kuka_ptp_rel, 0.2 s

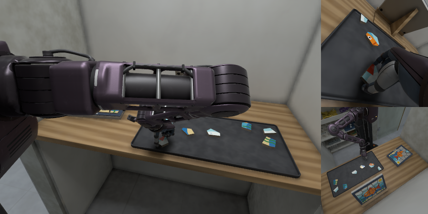R joints 74 91 -118 133 13 -63 107, 329 -364 839, 2 -2 -100, 84 -55 3, 36, tips 13 6 105, 13 72 105, 5 37 62, -8 34 56, -18 32 50. Torso joints 669. Base. Camera -230 -351 1307, 87 -1 -50, -1 -100 0

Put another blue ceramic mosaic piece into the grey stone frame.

GRIP(28.1)
SET_thumb({thumb_x -0.1, thumb_y 3.5, thumb_z 0.0})
SET_index({index_x 0.0, index_y -6.5, index_z 0.0})
